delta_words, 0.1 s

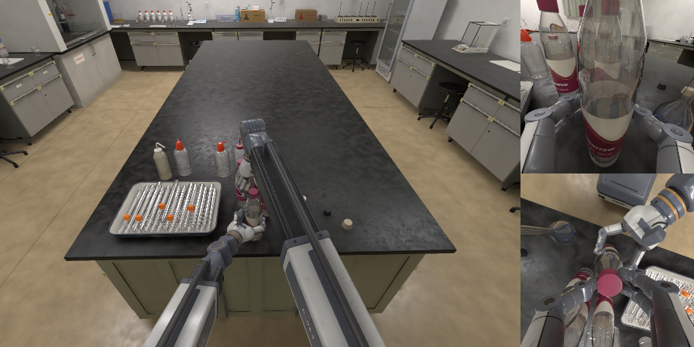R -22 611 637, 0 100 0, -92 0 -39, 24, tips 0 -19 144, 12 21 145, -12 22 145. L -24 741 636, 39 31 87, 91 0 -41, 53, tips 0 35 145, 12 -34 146, -12 -35 146. Camera 862, 0 64 77, 100 0 0

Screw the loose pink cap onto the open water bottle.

R down 1 near 1 cw 26 close 15t500519492i500484495m500484495 L right 0 tipaway 0 close 15t500477494i500518496m500518496
